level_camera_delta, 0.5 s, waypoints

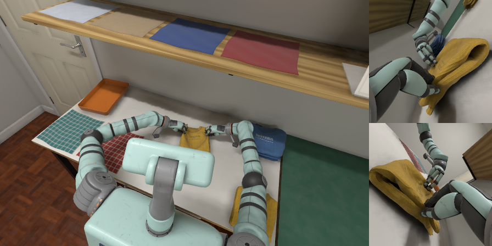R 167 801 654, -43 86 27, -88 -47 9, 0, tips 12 29 106, 18 41 105, 4 43 107. L 38 801 667, 47 86 18, -88 47 9, 1, tips 12 -29 105, 18 -43 106, 2 -43 107. Base. Camera 1641, 4 74 67, 100 -5 0

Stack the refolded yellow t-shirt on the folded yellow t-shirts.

R496363441500500500499t507544473i496472484m501483489 L493363441500500500499t507456473i496528483m503518489 B499499500
